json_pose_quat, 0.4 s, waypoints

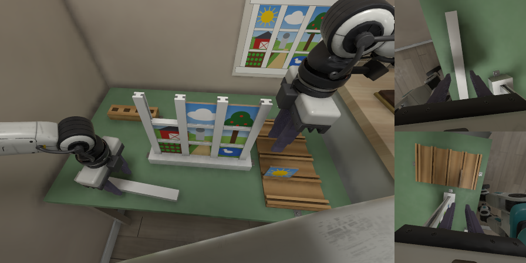R 331 -255 989, 0 1 -100, -96 29 0, 31. L 391 182 799, 0 0 -100, 92 -38 0, 60. Base. Head -12 53. Camera 142 -15 1339, 59 -12 -80, -21 -98 0
{"right": {"position": [0.331, -0.255, 0.989], "rotation": [0.003, -0.597, 0.802, 0.003], "gripper": 0.031}, "left": {"position": [0.391, 0.182, 0.799], "rotation": [0.001, 0.831, 0.557, 0.001], "gripper": 0.060}, "base": [0.000, 0.000, 0.000], "head": [-0.208, 0.926]}

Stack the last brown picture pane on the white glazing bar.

{"right": {"position": [0.318, -0.336, 0.900], "rotation": [-0.001, -0.597, 0.802, 0.000]}, "head": [-0.205, 0.926]}
